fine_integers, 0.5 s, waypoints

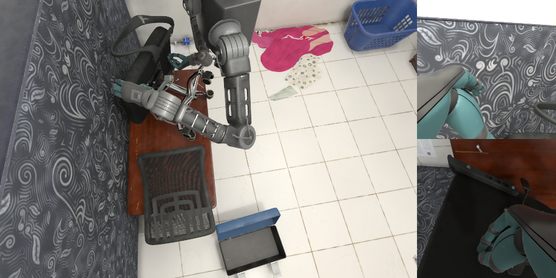R 228 -156 678, 71 -68 19, 39 15 -91, 0, tips 16 42 123, 23 53 124, 6 52 124, -10 43 56. L 419 253 1070, 2 -66 -75, -89 33 -31, 96, tips 15 12 123, 21 -106 124, 4 -106 125, -13 -107 122. Base. Camera 322 794 1839, -12 -32 -94, -95 32 1
22786,-15583,67829,-3361,15473,-15893,0,1598,4209,12294,2305,5254,12438,627,5150,12376,-1021,4311,5598,41904,25338,107034,13959,-22488,8658,9600,1502,1196,12309,2111,-10564,12424,396,-10618,12530,-1256,-10691,12154,0,0,0

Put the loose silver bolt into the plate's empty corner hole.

25475,-8465,68043,-2697,15434,-15913,0,1556,4811,12241,2301,4813,12417,633,4735,12420,-1018,4040,6275,41827,25236,106962,13954,-22478,8664,9600,1502,1195,12310,2111,-10563,12425,396,-10617,12530,-1256,-10692,12153,-1,-10,0
